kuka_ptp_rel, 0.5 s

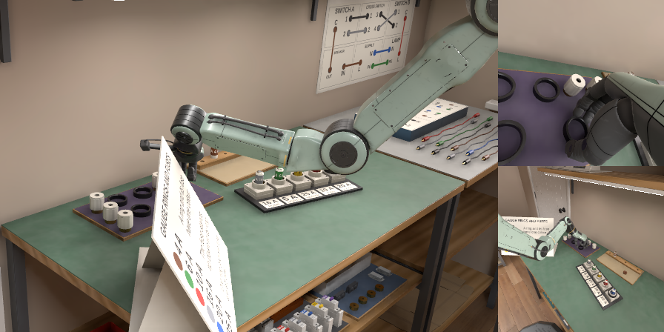R joints -18 31 65 -35 -84 71, 726 99 29, 0 0 -100, 60 -80 0, 41, tips 19 23 149, 31 82 150, 8 84 150, -13 50 70. Torso joints 724. Base. Camera -130 1282 723, 45 -81 -38, -86 -51 8

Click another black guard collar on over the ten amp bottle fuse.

PTP_REL {A1 1.70, A2 -2.57, A3 14.00, A4 0.83, A5 -8.04, A6 -8.22}
GRIP(25.7)
SET_ring({ring_x 0.0, ring_y 1.0, ring_z -1.5})
